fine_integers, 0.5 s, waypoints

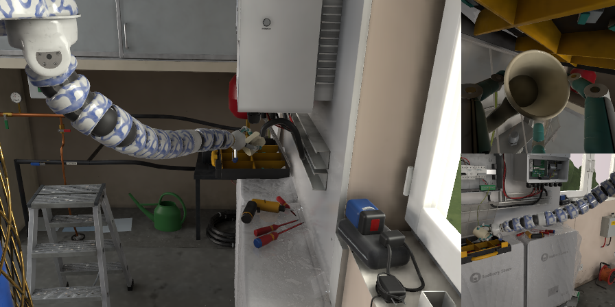R 1084 -36 125, 95 10 -29, -2 96 27, 79, tips 0 -60 146, 41 21 147, -31 19 146. Camera -336 -1320 800, 66 66 -36, 71 -70 2
108353,-3598,12488,1712,18609,2676,7886,0,-6004,14633,4072,2147,14701,-3098,1875,14618

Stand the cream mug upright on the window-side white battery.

108186,-3394,12390,-226,18371,1820,6366,-100,-4176,14563,3636,1541,14630,-2197,572,14212
